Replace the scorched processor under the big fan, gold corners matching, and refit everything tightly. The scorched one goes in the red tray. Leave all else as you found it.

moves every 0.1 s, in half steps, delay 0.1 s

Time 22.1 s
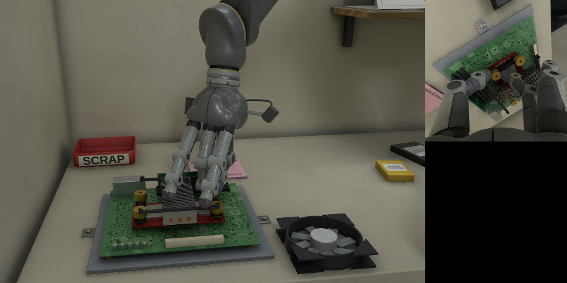C520 R498584427488596474460472413018t500477675i530602674m500519678r470605672e570447422

R503500498498554501500t500498500m500502500
R503500498500552500500i500507496m500503500r500501499
R502500499500532500500
R500500500500510500500
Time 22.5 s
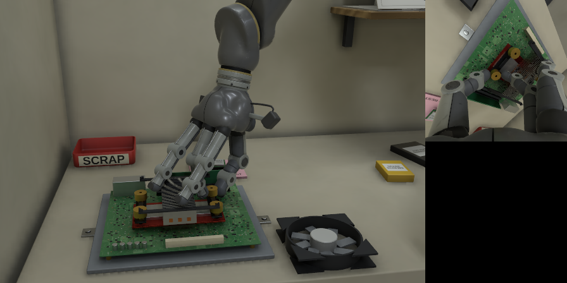C520 R498584427479596480432471433023t500475675i530601675m500521678r470605672e572443417

Rt500499499
hold
Rt500502501i500516488m500496500r500519486
Rt500502501i500519485m500495500
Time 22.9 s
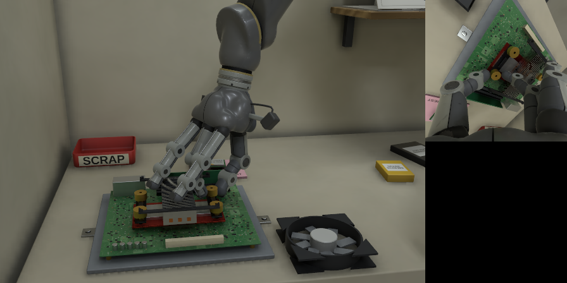C520 R498584427479596480430471434025t500474674i530606672m500522678r470606671e572443416

hold
Rt500498501m500495500
Rt500505498i500504497m500490496r500501499
Rt500519493i500499500m500471486r500497503
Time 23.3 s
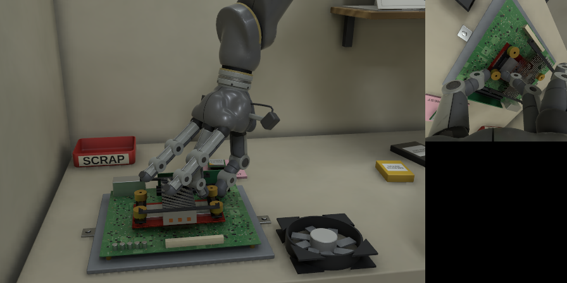C520 R498584427479596480430471434020t500475676i530622660m500519679r470624658e572443416

Rt500531485i500495504m500456472r500493506
Rt500533484i500492506m500453469r500492507
R500498500500496500500t500532484i500492506m500452469r500490508
R500498500500476500500i500492506m500452468r500492506
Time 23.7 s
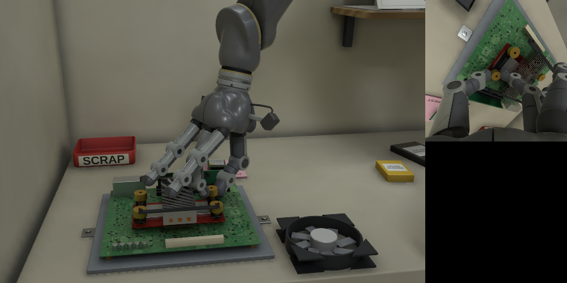C520 R498584427479596480430471434015t500479674i530618662m500517677r470618663e572443416

R498498501498454501500i500492505r500493505
R498498501498446501500i500492505
R498498501498448501500i500492505r500497502
R500498500498468501500i500492505r500498501
